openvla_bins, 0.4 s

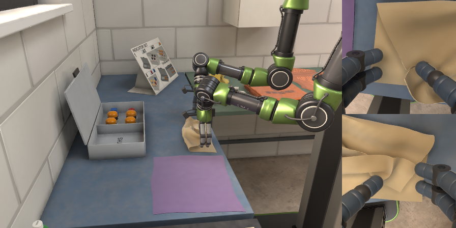R 125 1 1336, -6 90 44, -7 -44 90, 36, tips 0 -27 145, 12 26 147, -12 26 147. L 129 106 1145, 2 95 30, -7 -30 95, 37, tips 0 28 146, 12 -26 146, -12 -26 146. Base. Camera 594, -1 -91 -41

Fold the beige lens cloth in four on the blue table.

130 129 126 124 129 128 74 128 128 128 128 128 128 128 128 128 128 127 128 129 128 128 74 128 128 128 128 128 128 128 128 128 128 128 128
